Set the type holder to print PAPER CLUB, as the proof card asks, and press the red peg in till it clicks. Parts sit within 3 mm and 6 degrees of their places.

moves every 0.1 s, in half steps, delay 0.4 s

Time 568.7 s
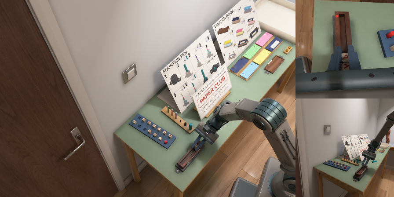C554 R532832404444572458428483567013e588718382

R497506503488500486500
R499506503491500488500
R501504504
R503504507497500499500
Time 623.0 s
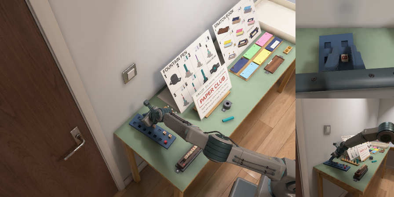C554 R463840457445573540560502580023e548761372

R500500500500500500477
hold
hold
hold
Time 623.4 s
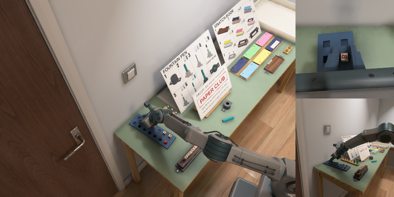C554 R464842457445573540560502580023e548762372

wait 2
R502490499
R502478499
R500462500
R503454497499498498500
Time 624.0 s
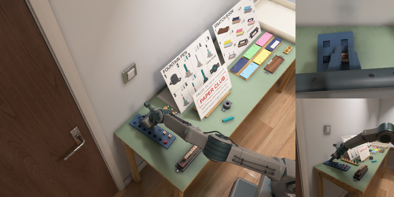C554 R463842457445573540560502580013e548762372

R516438481501488497500
R533432459504474499500
R553448434504458499500
R568478417505446496500e586386532
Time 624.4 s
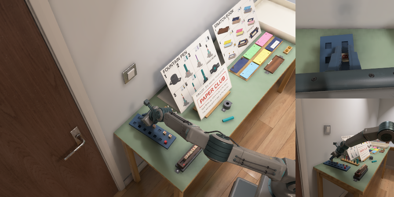C554 R464837457445573540560502580013e549760371

R577496402507436495500e591398539
R585500390507428497500e584418527
R589502383508424499500
R591504382506424500500
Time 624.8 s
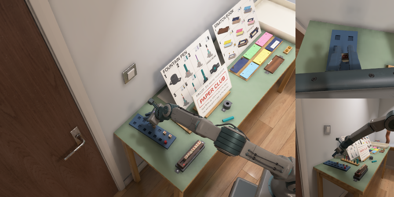C554 R471826447438573530542499591013e557744371

R591504382506424500500
R591504384507424501500
R588504387505426502500
R585504395505430502500
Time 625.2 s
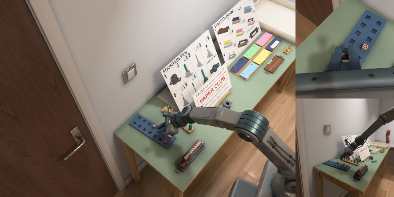C554 R488825425431572502495491599013e574726376

R569504414503442503500
R551502439501458504500
R529502465500476500500
R513502484
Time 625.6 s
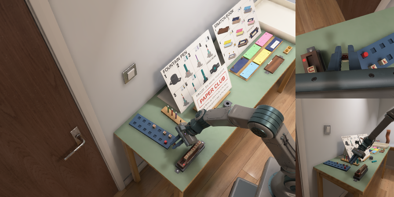C554 R506825402436572472447486584013e584719376

hold
hold
R497500499
R493502488
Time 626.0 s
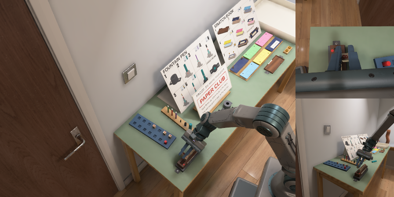C554 R515825391444571458428483567013e588716375

R489506478
R497518477e488504492
R507526486e486508497
R510528494
R506520498
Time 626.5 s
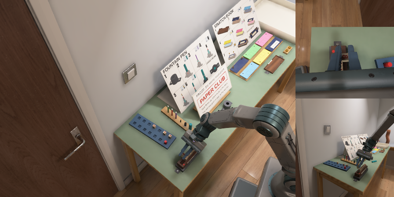C554 R514825390444572458428483567013e588716375

R503512497
R503506497
R503506497497500497500
R502506499493500492500
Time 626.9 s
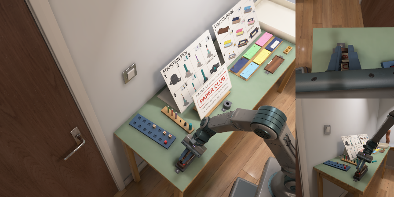C554 R515830386444572458428483567013e586717374

R497506503488498487500
R498506505487498484500
R498506505488500486500
R497504503489500489500
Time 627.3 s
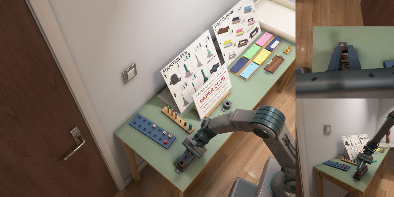C554 R515831386444571458428484568013e585718374

R500504504
R502506506
R504506505
R501506504
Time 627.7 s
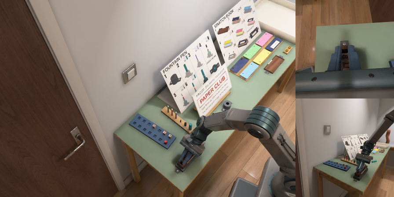C554 R515833387452573451427497568013e581721376

hold
hold
R500504500502500499510
hold
